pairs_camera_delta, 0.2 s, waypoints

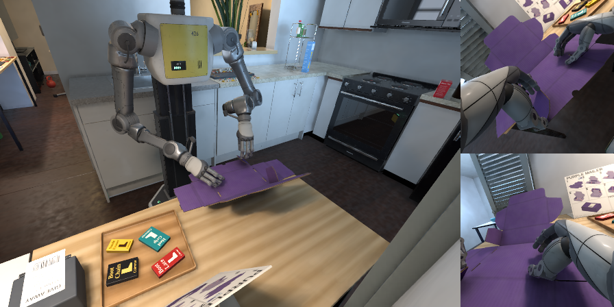R -49 101 907, 78 49 40, 30 27 -92, 38, tips 14 23 134, 25 78 135, 7 78 135, -11 78 131. L 54 -6 1022, -8 86 50, -21 -50 84, 66, tips 12 -10 134, 25 -92 136, 6 -92 135, -11 -92 131. Base. Camera 1397, 5 -84 -53

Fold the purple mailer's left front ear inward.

R: position x=-3 y=+11 z=+8 rotation rx=+1.2 ry=+0.2 rz=+1.3 grip=+5 thumb thumb_x=-1 thumb_y=-4 thumb_z=+1 index index_x=+0 index_y=+0 index_z=+0 middle middle_x=+0 middle_y=+0 middle_z=+0 ring ring_x=-2 ring_y=-16 ring_z=-4 | L: position x=+8 y=+15 z=-33 rotation rx=-0.2 ry=+7.1 rz=+3.7 grip=-1 thumb thumb_x=+0 thumb_y=+0 thumb_z=+0 index index_x=+0 index_y=+0 index_z=+0 middle middle_x=+0 middle_y=+1 middle_z=+0 ring ring_x=+0 ring_y=+0 ring_z=+0 | base forward=+0 left=+0 turn_left=+0.0
